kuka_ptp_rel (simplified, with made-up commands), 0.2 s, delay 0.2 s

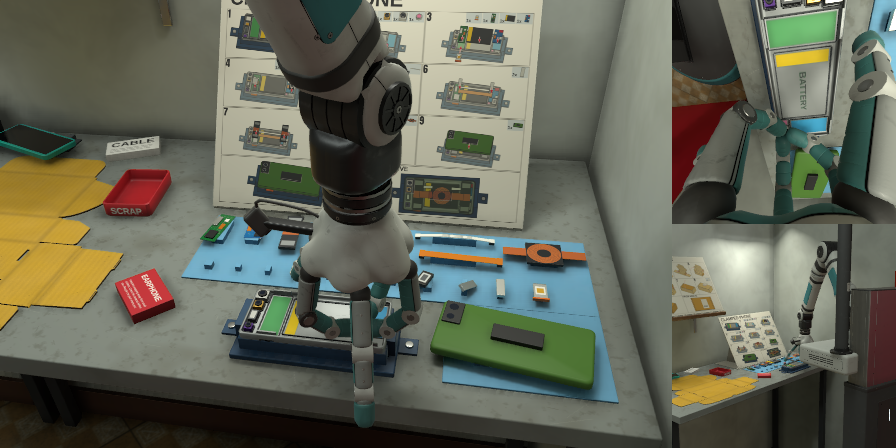R joints 13 29 121 1 30 33, 493 -97 42, 0 1 -100, 69 -72 0, 3, tips 0 -9 133, 102 -33 138, 7 8 133, -7 7 133, -102 -33 138. Torso joints 689. Base. Camera 81 -281 485, 74 37 -57, 42 -91 -4

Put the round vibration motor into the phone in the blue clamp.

PTP_REL {A1 0.02, A2 0.20, A3 0.09, A4 0.00, A5 -0.30, A6 -0.02}
GRIP(0.0)
